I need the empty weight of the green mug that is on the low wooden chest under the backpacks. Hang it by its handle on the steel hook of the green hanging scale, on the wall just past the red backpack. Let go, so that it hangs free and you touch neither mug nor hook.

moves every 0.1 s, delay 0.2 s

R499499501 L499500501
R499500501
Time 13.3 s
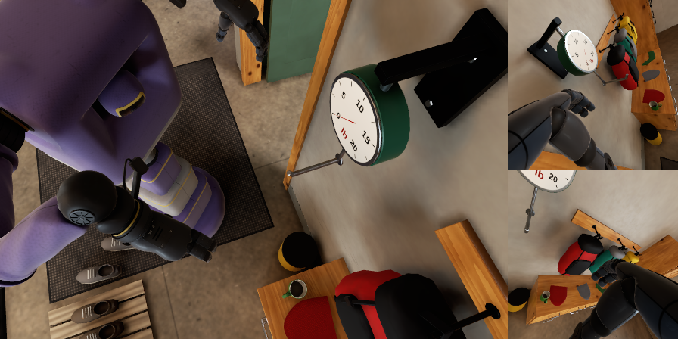C568 R469643276500600501590500457083t517489604i526592607m507592607e385636262 L491631378500600500410500544082t517511604i526408607m507408607e471604464

R498503501e501503500 L499503501e504507498
R498507501e501507500 L498507501e506515497
R499510501e501511501 L498510501e506519497
R499512501e502513501 L499512501e506521497
R499514501e501516501 L499515501e505523497
R499518502e501519500 L499519502e505527497
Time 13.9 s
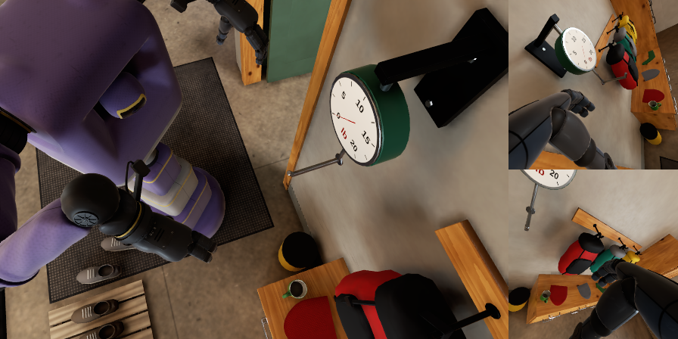C568 R469647276500600501590500457083t517489604i526592607m507592607e385640262 L491635378500600500410500544082t517511604i526408607m507408607e473611463

R498522501e501522500 L499522502e506529497
R498524501e500523499 L499524501e506529497
R499525501e500523499 L498525501e505529497
R499524501e501523500 L498524501e504528497
R499522501e501522500 L499522501e504527497
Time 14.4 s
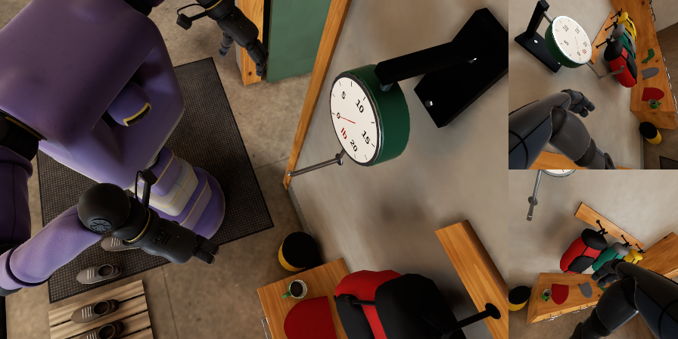C568 R468658276500600500590500457083t517489604i526592607m507592607e384652262 L491647378500600500410499544082t517511604i526408607m507408607e476626462

R499520501e501521500 L499521501e504525497
R499518501e502519500 L498518501e503523497
R498519501e501519500 L498519501e502523498
R498520501e501521500 L499521501e503525497
R499519501e502521500 L499520501e503524497
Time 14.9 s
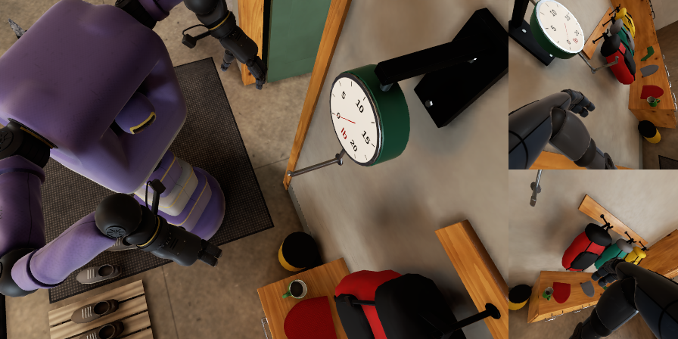C568 R469670276500600501590500457083t517489604i526592607m507592607e384663262 L491658378500600500410500544082t517511604i526408607m507408607e478640462

R499518501e502520500 L499518501e502522497
R499520501e501521500 L499520501e503523497
R499520501e501520500 L499520501e503524497
R499521501e501521500 L499521501e503525497
R499521501e502522500 L499521501e503525497
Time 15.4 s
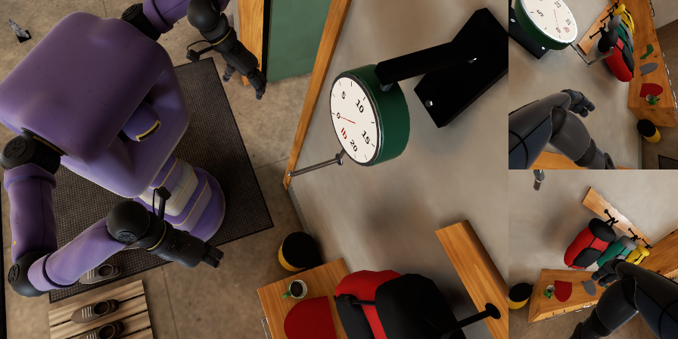C568 R469681276500600501590500457083t517489604i526592607m507592607e384674261 L491670378500600500410500544082t517511604i526408607m507408607e479653461

R499521501e502522499 L499521501e503525497
R499521501e502522500 L499521501e503524497
R498520501e502521499 L499520501e503524497
R498520501e502521499 L498521501e504524497
R499519501e502520499 L498520501e503522497
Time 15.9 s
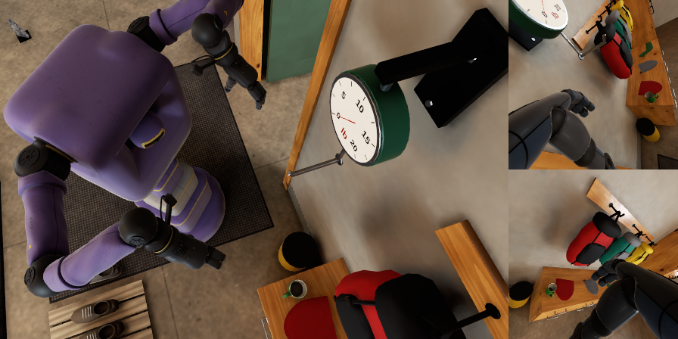C568 R469693276500600501590500457083t517489604i526592607m507592607e385686261 L491681378500600500410500544082t517511604i526408607m507408607e481666460

R499519501e502519500 L499519501e503522497
R499519501e502520499 L499518501e503523497
R499520501e502521499 L499520501e504524497
R499520501e502521499 L499521501e504523497
R499519501e502520499 L499520501e504522497
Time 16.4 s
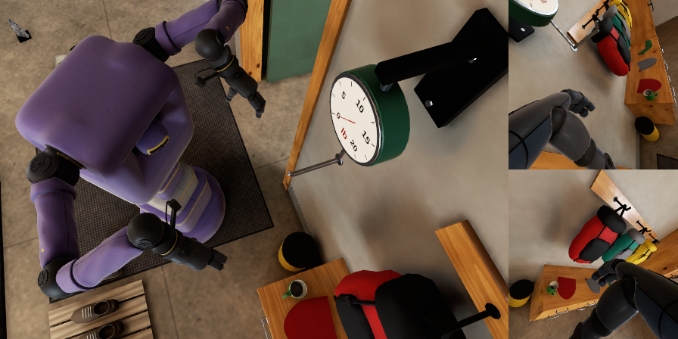C568 R469704276500600501590500457083t517489604i526592607m507592607e385697260 L491692378500600500410500544082t517511604i526408607m507408607e482679459

R499516501e503518499 L499517501e503520497
R499518501e503519499 L499518501e503521497
R499520501e503521499 L499520501e504524496
R499521501e503523498 L499521500e505525496
R499519501e503521498 L499518500e504522496
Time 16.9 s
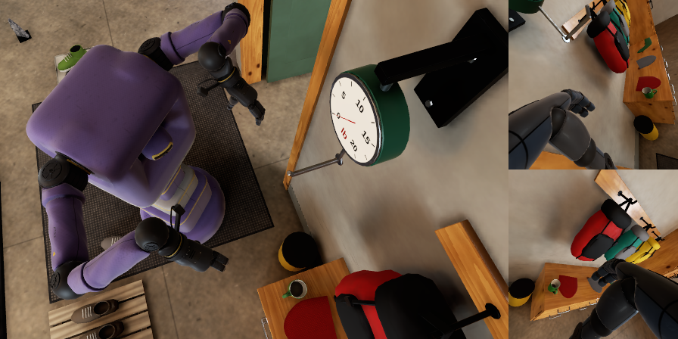C568 R469714276500600501590500457083t517489604i526592607m507592607e386708259 L491703378500600500410500544082t517511604i526408607m507408607e484691458

R499520501e503521498 L499519501e505523496
R499518501e502519498 L499518502e505522497
R499516501e502517498 L499517501e504519497
R499516501e503517498 L499516501e504519497
R499516501e503518498 L498516501e504520496
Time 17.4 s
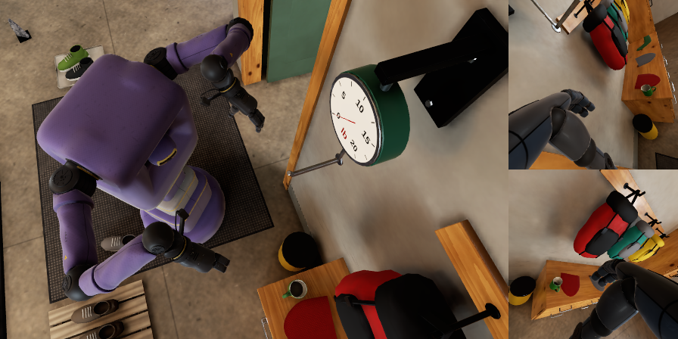C568 R469725276500600501590500457083t517489604i526592607m507592607e387719258 L491713378500600500410500544082t517511604i526408607m507408607e487702457

R499517500e503520498 L499518501e505522496
R498518501e503519498 L499519501e505522496
R498518501e503519498 L499518501e505522495
R498518501e504520498 L498518501e506524495
R499517501e504520498 L498517501e506523494
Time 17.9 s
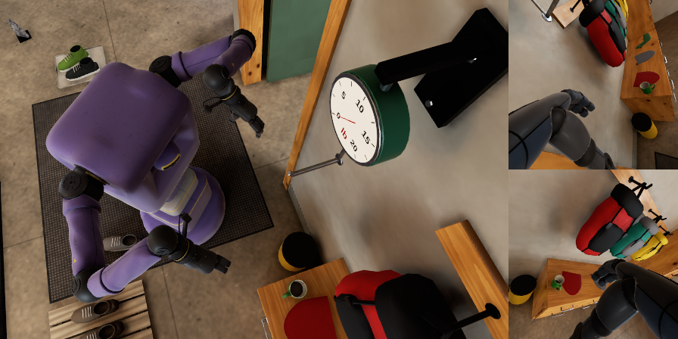C568 R469735276500600500590500457083t517489604i526592607m507592607e387729257 L491723378500600500410500544082t517511604i526408607m507408607e489714455

R499513501e505517498 L499514501e505520494
R499510502e505515499 L499510501e504517494
R498507502e505510499 L498507501e504513494
R498503501 Le503508496
hold
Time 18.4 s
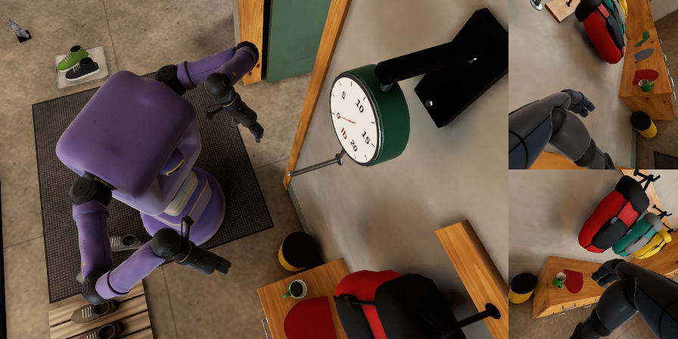C568 R469742276500600501590500457083t517489604i526592607m507592607e389738256 L491731378500600500410500544082t517511604i526408607m507408607e492724452

R499501501
hold
hold
hold
L499501501
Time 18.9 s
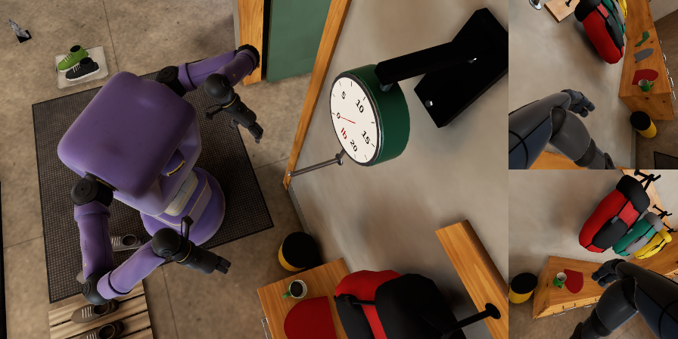C568 R468743276500600501590500457083t517489604i526592607m507592607e389738255 L491731378500600500410500544082t517511604i526408607m507408607e492724452

R499503501e502504500 L499504501e502507497
R500508500e503509499 L500508501e504513495
R500513500e504514498 L500512500e506518494
R500515500e504517498 L500515500e505519494
R499519501e504521497 L499519500e506522495
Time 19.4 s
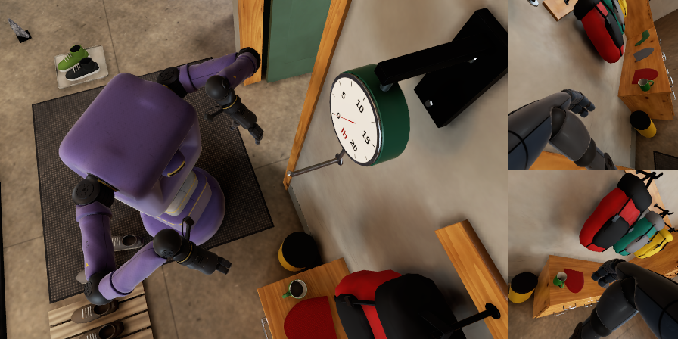C568 R469746276500600501590500457083t517489604i526592607m507592607e390741255 L491735378500600500410500544082t517511604i526408607m507408607e493729450

R499522501500500500500e504523496 L499522501e506523497
R500526501e504525496 L499526501e506523499
R500525500e504524496 L500525501e506521500
R499521500e504522496 L499521501e505518499
R499520501e505523496 L499520501500499501500e506519498
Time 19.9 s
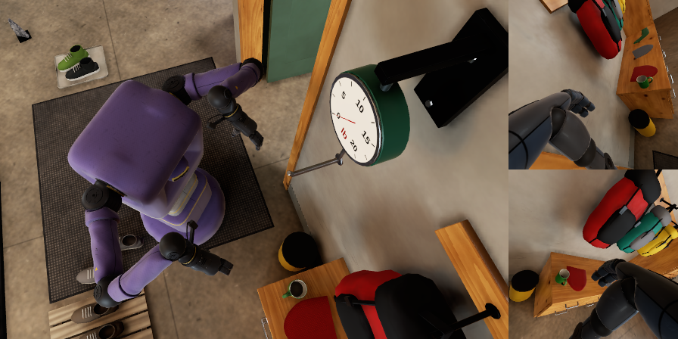C568 R469759275500600501590500457083t517489604i526592607m507592607e391754253 L491747378500600500410500544082t517511604i526408607m507408607e497741450

R499521501e506523496 L499521500e506519498
R499521501e506523496 L500521500500500500500e506519499
R499521501e507524496 L499522501e506520499
R500522501e507525496 L499522501e507520498
R499520501500500501500e506522496 L499520501e506519498
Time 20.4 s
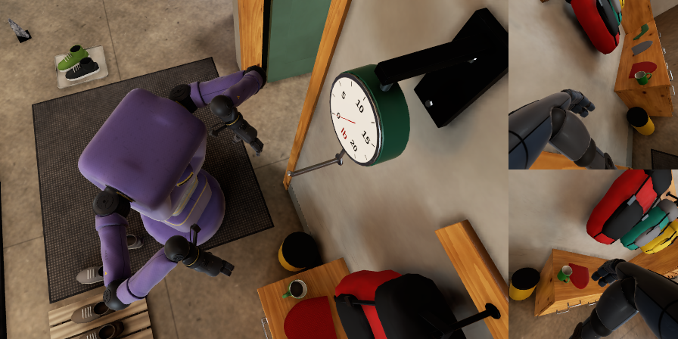C568 R469771275500600501590500457083t517489604i526592607m507592607e393767250 L492759378499600500410499544082t517511604i526408607m507408607e500751449

R499520501e505522496 L499520501e506518499
R499517501e505519496 L499517501e505516499
R500518501e506521496 L499518500e506517498
R500518500e506521496 L500518500e506517498
R500518500e505521496 L500517500e506516498
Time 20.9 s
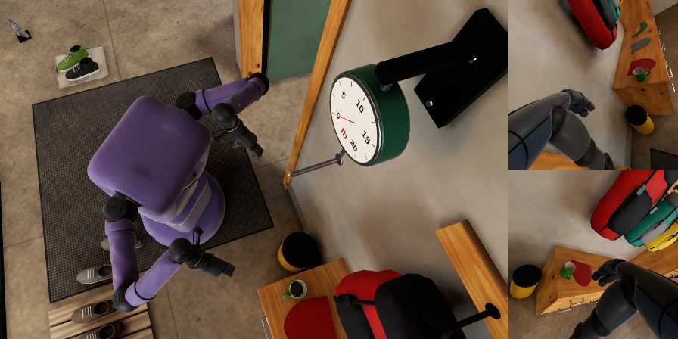C568 R469782275499600501590501457083t517489604i526592607m507592607e396778248 L492770378499600500410499544082t517511604i526408607m507408607e503760448

R498516501e505519496 L499516501e505515499
R499519501e505521495 L498518501e506517499
R500521501e507524495 L499521501e507519498
R499519501e507523495 L500520501e507518498
R498519501e507523495 L499519501e507518498
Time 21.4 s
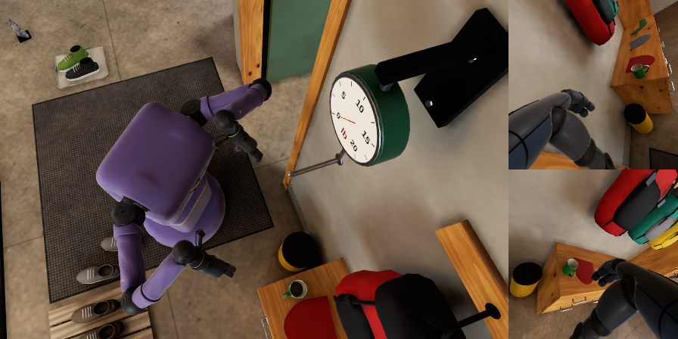C568 R470792275499600501590501457083t517489604i526592607m507592607e398789246 L492780377499600500410499544082t517511604i526408607m507408607e506769448

R499521501e507525495 L498521501e507519497
R500519501e507522495 L498520500e507517498
R499519501e507522495 L499519501e507517498
R498520501e507524495 L499520501e507519497
R499518501e508522495 L499518501e507517497
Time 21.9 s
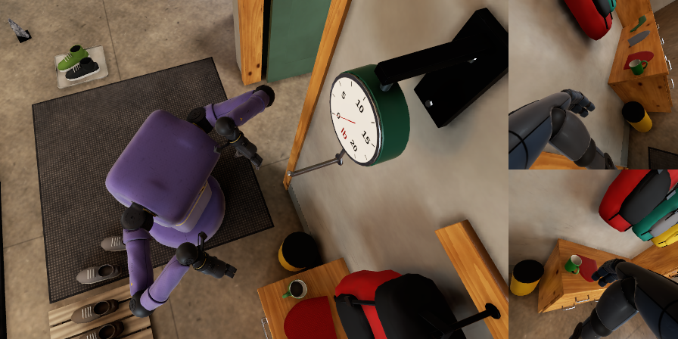C568 R469803275499600501590501457083t517489604i526592607m507592607e402801243 L492791378499600501410499544082t517511604i526408607m507408607e509777447

R498518501e508523495 L498519501e507517497
R498519501e508523495 L498519501e507517497
R499518501e508523495 L498518501e507517497
R499516501e509521496 L498516501e506516497
R498513502500500499500e509519496 L497514501e506514497
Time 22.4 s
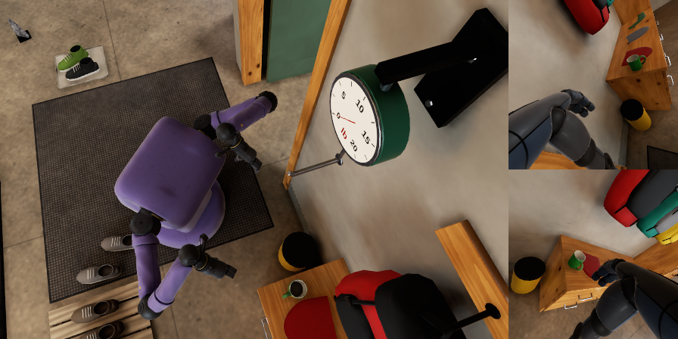C568 R469814275499600501590501457083t517489604i526592607m507592607e405813240 L491802378499600500410499544082t517511604i526408607m507408607e513786445

R498509502e509515497 L497509501e505512497
R498504501e506510498 L498505501
R498500502 L498501501499500499500
hold
L500500501500500500500
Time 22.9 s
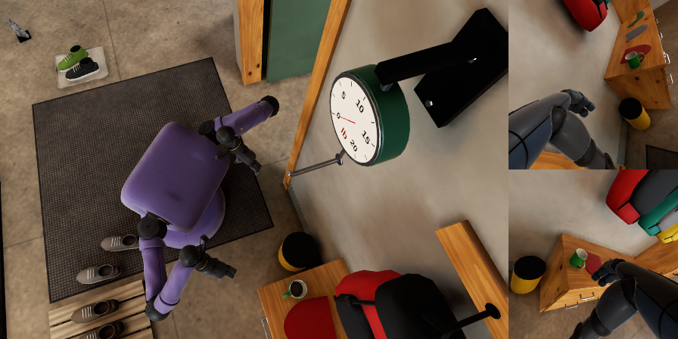C568 R468818276500600501590500457083t517489604i526592607m507592607e409819239 L491806378500600500410500544082t517511604i526408607m507408607e514789444

L500501501
hold
Rt500499500i500501500m500501500
Rt500495498i500505498m500505498
Rt500488494i500512493m500512493
Rt499484490i500517488m500514490
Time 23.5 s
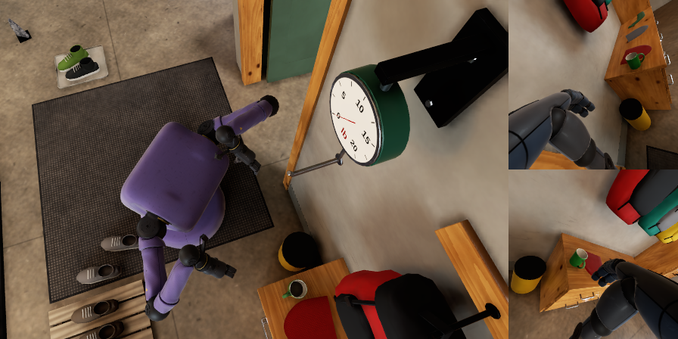C568 R468818276500600501590500457083t517488604i526593606m507593606e409819239 L491806378500600500410500544082t517511604i526408607m507408607e514790444

Rt499485489i500516488m500515489
Rt499490491m500511491
Ri500506495
hold
Rt501499498
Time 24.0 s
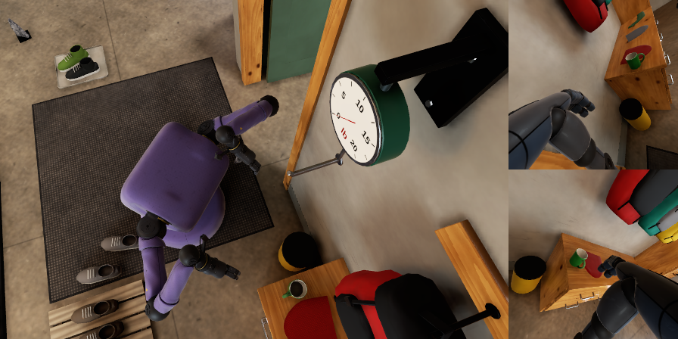C568 R468818276500600501590500457083t516470591i526612593m507612593e409819239 L491806378500600500410500544082t517511604i526408607m507408607e514790444

Rt501500499
R500500501
R500501503502500500500t501500500
R502502506505500500500
R503502509507500500500e501502500
R505503511509501500500e501501500
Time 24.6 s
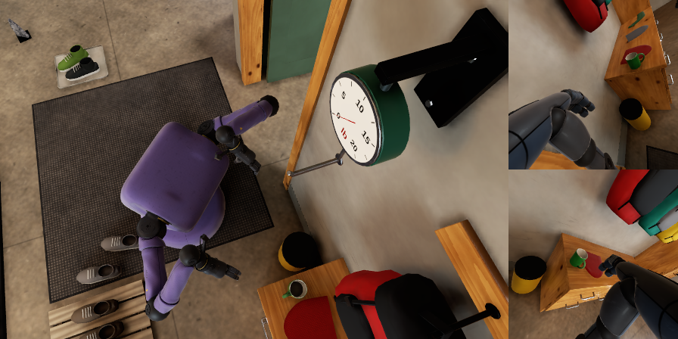C568 R469818277500600503590501457083t517469590i526613592m507613592e409820239 L491806378500600500410500544082t517511604i526408607m507408607e514790444

R505503513512502500500e501503500
R506504516515502500500e502505500
R507504518517502501500e502505500
R507504520520503502500e502505500
R507501523522504503500e503505500
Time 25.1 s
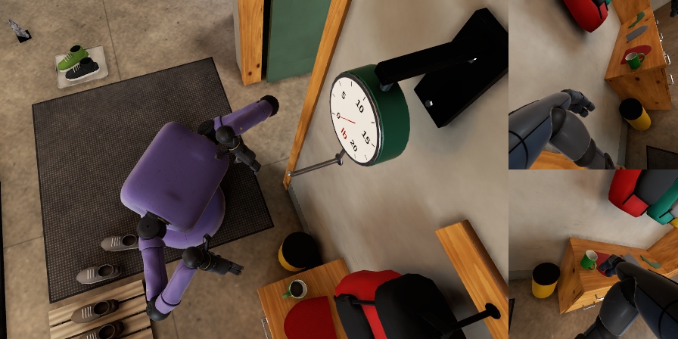C568 R472820284499597525589512456083t517469590i526613592m507613592e410821239 L491806378500600500410500544082t517511604i526408607m507408607e514790444

R507500524525506504500e504505501
R508498526527507506500e504504501
R508496526530508508500e504506501
R509492526532509510500e505507501
R510490524534511512500e504507501
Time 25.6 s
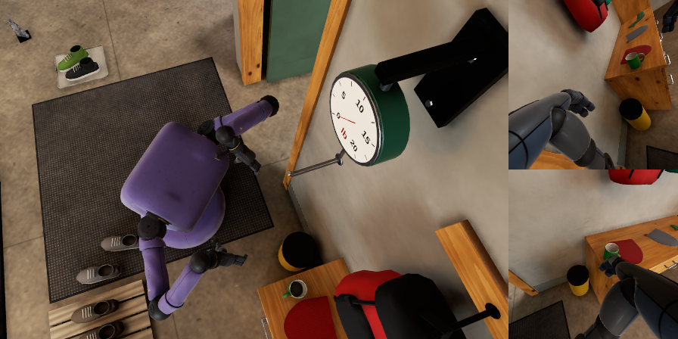C568 R476820298496576565582540459083t517469590i526613592m507613592e411823239 L491806378500600500410500544082t517511604i526408607m507408607e514790444

R511486522535512515500e504506501
R512483520537513518500e504507501
R514480516539515521500e503508501
R517478511540515524500e504509501
R520477505541515527500e504508501
